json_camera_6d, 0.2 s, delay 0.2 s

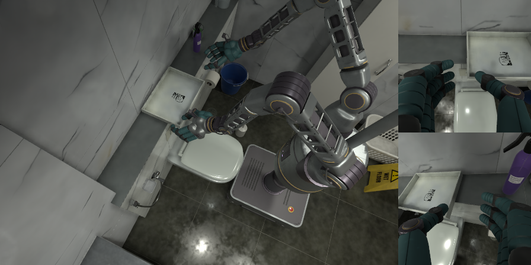R 69 -478 1593, -81 23 53, 18 -77 61, 94, tips 0 -63 232, 37 59 235, 0 60 235, -37 59 235. L -102 -50 1404, -69 -4 72, 42 -83 36, 60, tips 0 45 232, 37 -43 234, 0 -43 235, -37 -43 235. Camera 2305, 5 -39 -92
{"right": {"position": [0.069, -0.478, 1.593], "rotation": [-0.555, -0.590, -0.587, 0.178, -0.773, 0.609], "gripper": 0.094, "thumb": [0.000, -0.063, 0.232], "index": [0.037, 0.059, 0.235], "middle": [0.000, 0.060, 0.235], "ring": [-0.037, 0.059, 0.235]}, "left": {"position": [-0.102, -0.050, 1.404], "rotation": [-0.587, -0.555, -0.590, 0.422, -0.831, 0.362], "gripper": 0.060, "thumb": [0.000, 0.045, 0.232], "index": [0.037, -0.043, 0.234], "middle": [0.000, -0.043, 0.235], "ring": [-0.037, -0.043, 0.235]}}

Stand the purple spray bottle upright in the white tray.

{"right": {"position": [0.067, -0.578, 1.594], "rotation": [-0.559, -0.614, -0.557, 0.427, -0.789, 0.441], "gripper": 0.094, "thumb": [0.000, -0.063, 0.232], "index": [0.037, 0.059, 0.235], "middle": [0.000, 0.060, 0.235], "ring": [-0.037, 0.059, 0.235]}, "left": {"position": [-0.073, -0.022, 1.379], "rotation": [-0.536, -0.645, -0.545, 0.574, -0.752, 0.325], "gripper": 0.060, "thumb": [0.000, 0.045, 0.232], "index": [0.037, -0.043, 0.234], "middle": [0.000, -0.043, 0.235], "ring": [-0.037, -0.043, 0.234]}}
